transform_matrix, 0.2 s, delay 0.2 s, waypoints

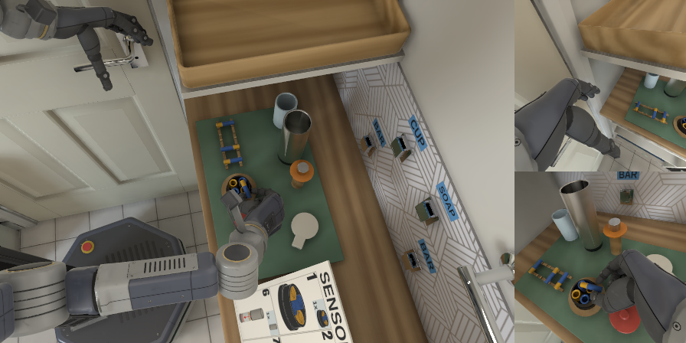R 497 -37 48, -15 67 -72, 99 6 -15, 7, tips 15 31 124, 16 62 125, 6 44 74, -10 40 66, -21 39 59. L 354 226 242, 27 -34 -90, -77 -63 1, 96, tips 15 12 123, 21 -106 124, 4 -106 125, -13 -107 122, -28 -104 102. Base. Camera 410 -261 786, 15 34 -93, 93 -36 2
right matrix: 0.060 0.986 -0.155 0.497 0.736 0.061 0.674 -0.037 0.674 -0.154 -0.722 0.048; gripper: 0.007; thumb: 0.015 0.031 0.124; index: 0.016 0.062 0.125; middle: 0.006 0.044 0.074; ring: -0.010 0.040 0.066; little: -0.021 0.039 0.059
left matrix: 0.572 -0.773 0.273 0.354 -0.693 -0.634 -0.343 0.226 0.439 0.007 -0.899 0.242; gripper: 0.096; thumb: 0.015 0.012 0.123; index: 0.021 -0.106 0.124; middle: 0.004 -0.106 0.125; ring: -0.013 -0.107 0.122; little: -0.028 -0.104 0.102
base: 0.000 0.000 0.000

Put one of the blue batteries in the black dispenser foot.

right matrix: 0.068 0.987 -0.143 0.497 0.736 0.047 0.676 -0.037 0.674 -0.151 -0.723 0.048; gripper: 0.002; thumb: 0.015 0.036 0.124; index: 0.016 0.057 0.125
left matrix: 0.572 -0.773 0.274 0.354 -0.693 -0.634 -0.343 0.226 0.439 0.007 -0.898 0.242
